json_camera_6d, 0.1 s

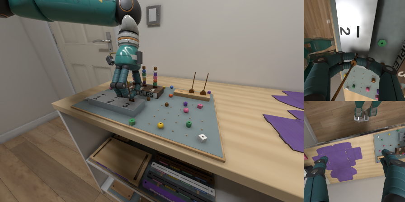R 292 -188 -63, 0 88 48, -83 -27 49, 126, tips 0 -75 146, 12 74 147, -12 74 147. L -69 -9 318, -2 98 19, 43 -17 89, 2, tips 0 11 129, 12 -7 130, -12 -8 131. Base. Head 34 29. Camera 193, 0 -88 -48
{"right": {"position": [0.292, -0.188, -0.063], "rotation": [-0.560, 0.397, -0.727, -0.829, -0.270, 0.490], "gripper": 0.126, "thumb": [0.000, -0.075, 0.146], "index": [0.012, 0.074, 0.147], "middle": [-0.012, 0.074, 0.147]}, "left": {"position": [-0.069, -0.009, 0.318], "rotation": [-0.901, -0.101, 0.421, 0.433, -0.165, 0.886], "gripper": 0.002, "thumb": [0.000, 0.011, 0.129], "index": [0.012, -0.007, 0.130], "middle": [-0.012, -0.008, 0.131]}, "base": [0.000, 0.000, 0.000], "head": [0.593, 0.504]}

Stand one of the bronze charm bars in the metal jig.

{"right": {"position": [0.292, -0.188, -0.063], "rotation": [-0.560, 0.397, -0.727, -0.829, -0.270, 0.490], "gripper": 0.126, "thumb": [0.000, -0.075, 0.146], "index": [0.012, 0.074, 0.147], "middle": [-0.012, 0.074, 0.147]}, "left": {"position": [-0.070, -0.009, 0.319], "rotation": [-0.902, -0.106, 0.418, 0.431, -0.168, 0.887], "gripper": 0.000, "thumb": [0.000, 0.010, 0.129], "index": [0.012, -0.006, 0.129], "middle": [-0.012, -0.006, 0.129]}, "base": [0.000, 0.000, 0.000], "head": [0.593, 0.503]}
